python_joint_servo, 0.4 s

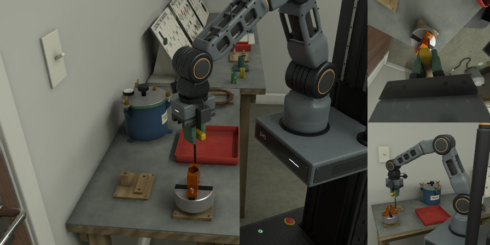R joints -14 18 102 0 60 -91, 488 108 201, 0 0 -100, -96 -27 0, 15. Torso joints 478. Base. Camera 783 845 679, -30 -82 -48, -93 36 -4
arm.servo_j([-0.249, 0.323, 1.778, -0.005, 1.044, -1.593])
arm.gripper.move(0.015)
torso.move(0.478)
base.move(0.000, 0.000, 0.000)

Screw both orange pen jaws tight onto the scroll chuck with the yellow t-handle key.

arm.servo_j([-0.250, 0.327, 1.780, -0.006, 1.033, -2.441])
arm.gripper.move(0.000)
